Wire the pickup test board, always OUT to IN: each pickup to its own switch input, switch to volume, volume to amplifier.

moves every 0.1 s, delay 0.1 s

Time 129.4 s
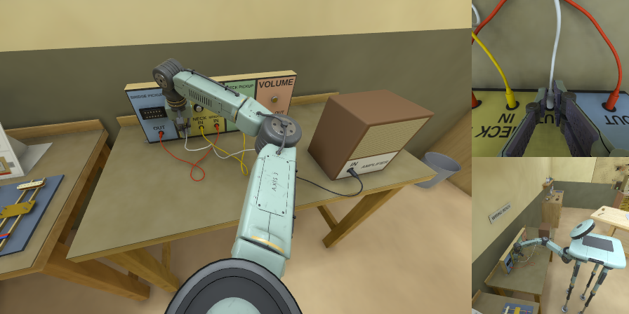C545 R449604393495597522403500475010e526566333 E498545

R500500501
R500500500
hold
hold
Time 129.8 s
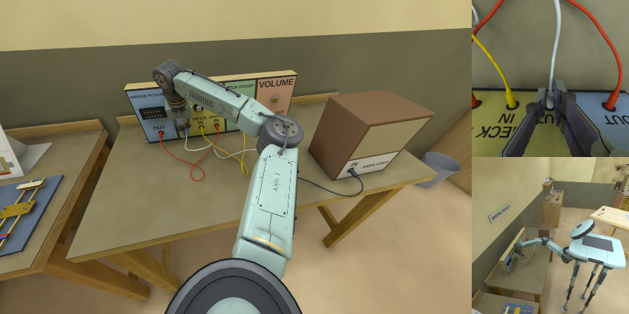C545 R449604393494597523403500475010e528566332 E498545

R500500500500500500514
hold
hold
hold
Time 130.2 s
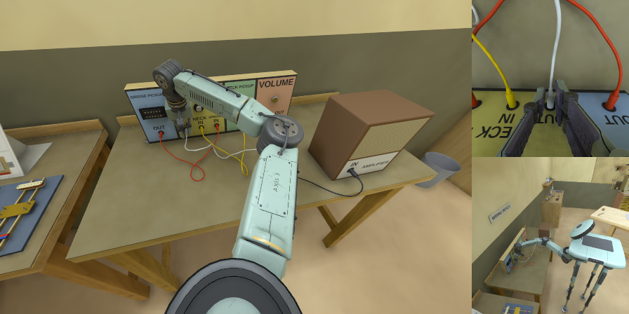C545 R449604393494597523403500475018e527566332 E498545

hold
hold
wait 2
R501494497e502492498
R502487494500501500500e504491497
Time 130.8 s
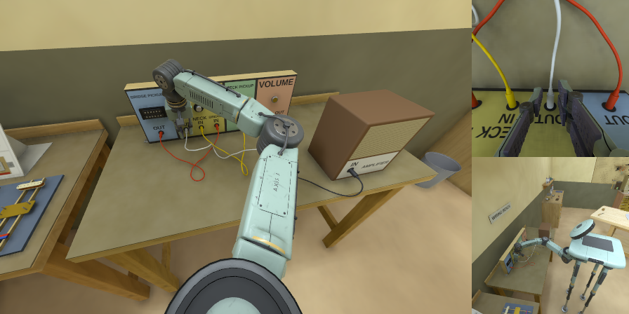C545 R449604393494597523403500475025e528566332 E498545

R505479484500505501500e509489495
R511475476501510503500
R528478478506517506500
R544485486511522508500
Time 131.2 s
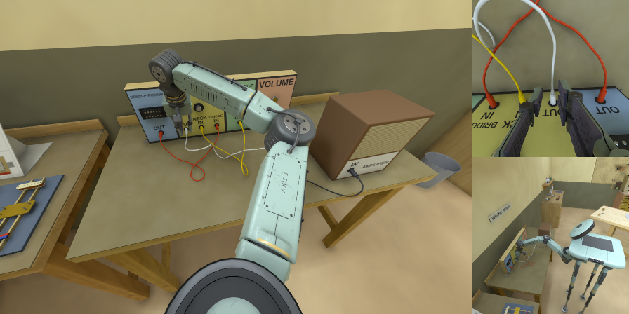C545 R453594385494596526401497485025e532561330 E498545

R554491494513525510500e557504469
R556495497513525511500e555507465
R557496497510524510500e547511466
R556497497506523509500e540512467
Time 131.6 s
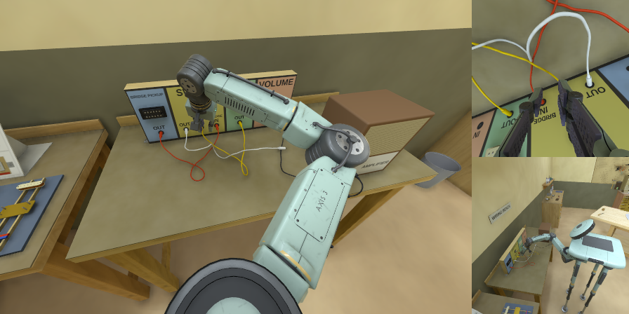C545 R476591383493588546404482519025e555563317 E498545

R557499497503523508500e534510468
R556500496501523507500e527507471
R557501496499524507500e523508473
R556503496496524507500e518507477
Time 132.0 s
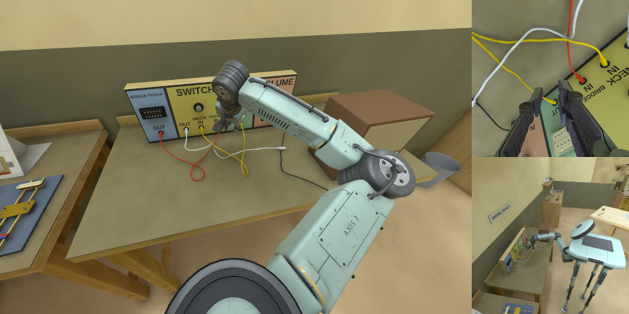C545 R500590381499586552418470549025e570567304 E498545

R557507496491525506500e514504481
R556510496487525506500e509499486
R552514495483524505500e504488491
R548515495480523504500e500478495
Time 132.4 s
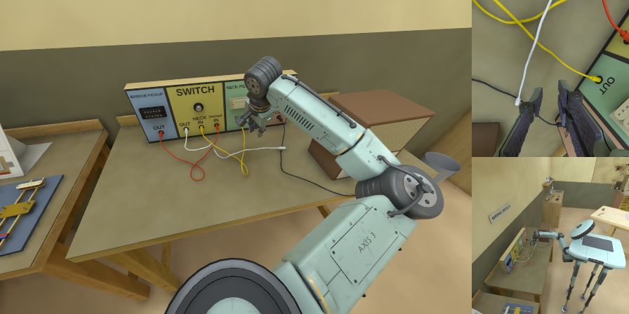C545 R524593379507592538445472579025e577569295 E498545

R543514495480522502500e495471500
R537512496482519500500e492470502
R525508497487513499500e492477503
R516505498492508499500e494484502
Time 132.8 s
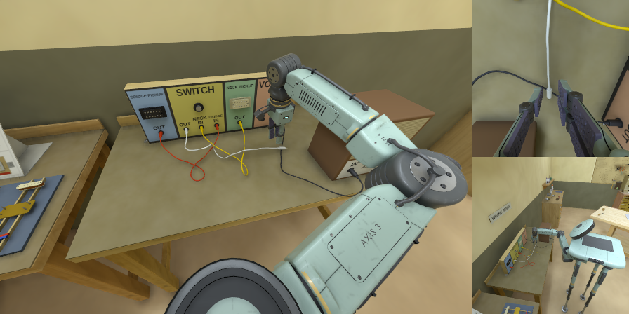C545 R542599377512599506473497596025e575557294 E498545

R507503499
hold
R500500500500500500500
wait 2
R500504502500498501500
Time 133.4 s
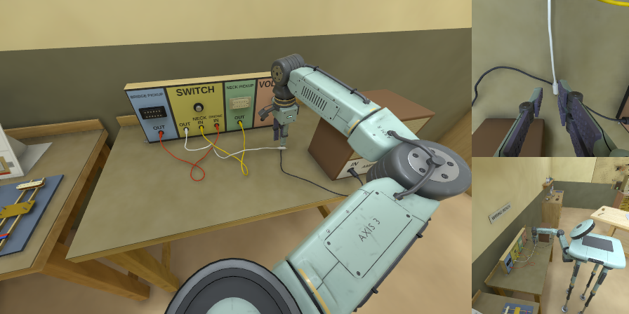C545 R544600377512599503476500597025e574555295 E498545

R502509504499497503500
R504518507499494505500
R505524508499493506500
R503524505499495504500
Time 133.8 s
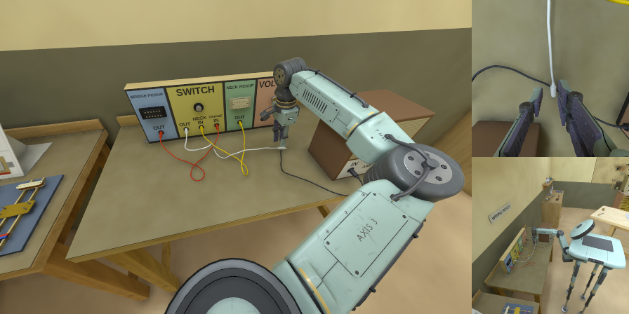C545 R545606379506600502470500595025e575561296 E498545

R501519502
R500513501
R500507500500500500500e501502499
R500503500e500499500
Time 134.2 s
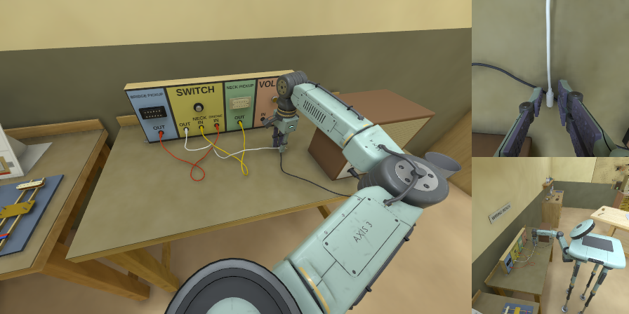C545 R546613380504600501467500595025e575565296 E498545

Re500497499
hold
hold
hold
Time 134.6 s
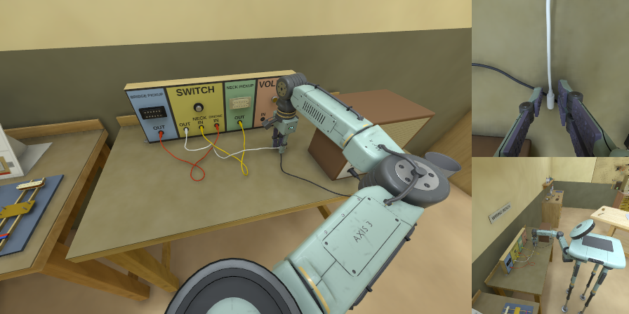C545 R546613380504600501467500594025e575564296 E498545

hold
R500500500500500500475
hold
hold
